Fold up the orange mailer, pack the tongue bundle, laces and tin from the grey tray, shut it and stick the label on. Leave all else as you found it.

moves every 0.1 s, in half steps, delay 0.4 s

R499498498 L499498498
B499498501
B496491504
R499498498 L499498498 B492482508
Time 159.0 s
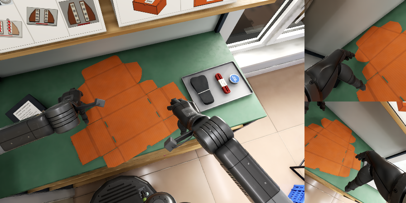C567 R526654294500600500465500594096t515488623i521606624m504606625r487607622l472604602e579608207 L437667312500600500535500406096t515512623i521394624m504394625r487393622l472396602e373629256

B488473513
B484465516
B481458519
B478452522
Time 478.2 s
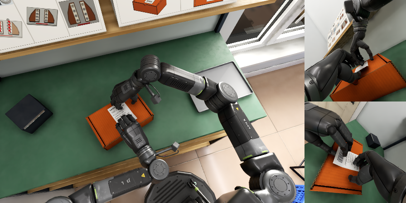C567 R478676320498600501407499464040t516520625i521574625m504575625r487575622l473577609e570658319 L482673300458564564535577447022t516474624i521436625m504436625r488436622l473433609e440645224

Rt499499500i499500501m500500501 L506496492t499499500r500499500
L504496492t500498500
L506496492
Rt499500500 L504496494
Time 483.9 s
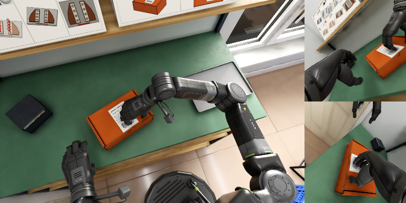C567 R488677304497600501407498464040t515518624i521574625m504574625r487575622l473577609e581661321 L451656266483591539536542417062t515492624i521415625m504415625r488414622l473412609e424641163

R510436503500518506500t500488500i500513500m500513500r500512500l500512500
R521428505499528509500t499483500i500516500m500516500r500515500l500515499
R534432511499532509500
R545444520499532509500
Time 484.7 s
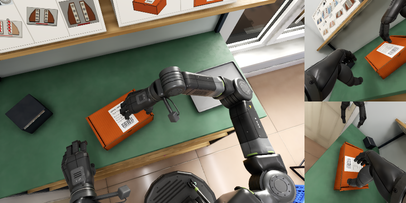C567 R492664305494600501402494480068t515506625i521589626m504590626r487589622l472592608e585654322 L451655266483591539536542417062t515492624i521415625m504415625r488414622l473412609e424641162

R566482530499530509500
R553488524498524507500
R527494511
hold
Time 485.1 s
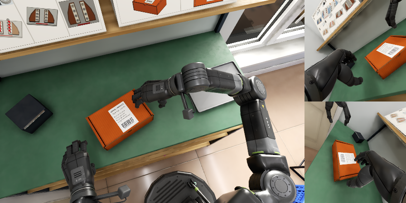C567 R503655311487599502401487503073t515503625i521591626m504591626r487591622l473591609e598652323 L451656266483591539536542417062t515492624i521415625m504415625r488414622l473412609e424641162

R499498498499500498500
hold
hold
hold
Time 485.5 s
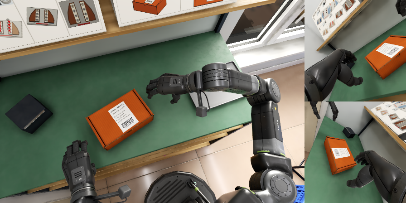C567 R513653316482598504404482519073t515503625i521591626m504591626r487591622l473591609e609652321 L451655266483591539536542417062t515492624i521415625m504415625r488414622l473412609e424641162

hold
R502500499
hold
hold
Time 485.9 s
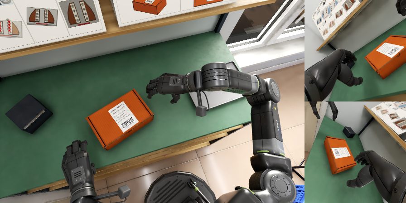C567 R513653316483599503403483520073t515503625i521591626m504591626r487591622l473591609e609652321 L451656266483591539536542417062t515492624i521415625m504415625r488414622l473412609e424641163

hold
hold
hold
hold
hold
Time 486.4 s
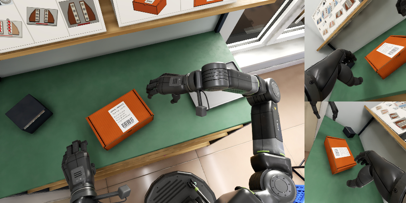C567 R513653316483599503403483519073t515503625i521591626m504591626r487591622l473591609e609652321 L451656266483591539536542417062t515492624i521415625m504415625r488414622l473412609e424641163

hold
hold
hold
hold
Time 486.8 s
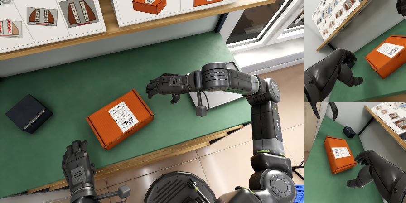C567 R513653316483599503403483519073t515503625i521591626m504591626r487591622l473591609e609652321 L451656266483591539536542417062t515492624i521415625m504415625r488414622l473412609e424641163

hold
hold
hold
hold
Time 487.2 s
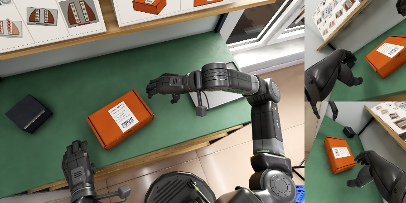C567 R513653316483599503403483519073t515503625i521591626m504591626r487591622l473591609e609652321 L451656266483591539536542417062t515492624i521415625m504415625r488414622l473412609e424641163

done
